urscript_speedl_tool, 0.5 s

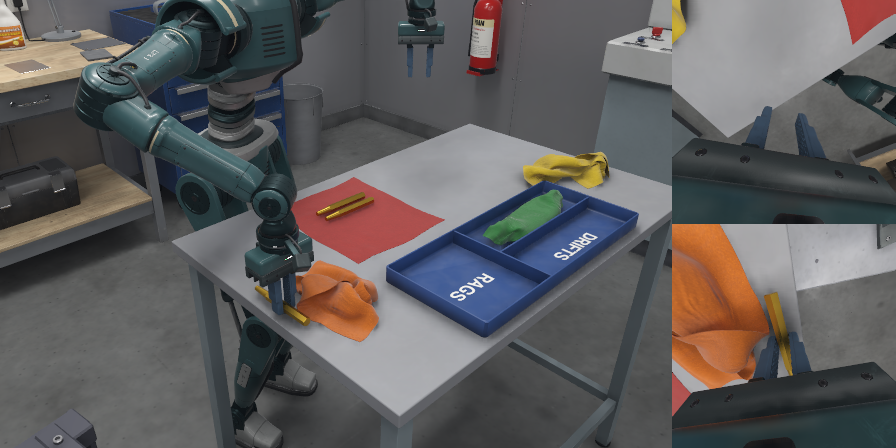R -102 646 864, 1 100 1, -73 1 -69, 16. L 204 432 1541, 1 100 -1, -100 1 9, 34. Base. Camera 665, -1 49 87, 100 2 0

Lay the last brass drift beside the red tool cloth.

speedl(in_tool([-0.031, -0.013, -0.120, 0.00, 0.00, -0.12]), a=5) # right
rq_move(254) # right
speedl(in_tool([0.000, 0.000, 0.000, 0.00, 0.00, 0.00]), a=5) # left
rq_move(176) # left
set_base([0.000, 0.000, 0.000])
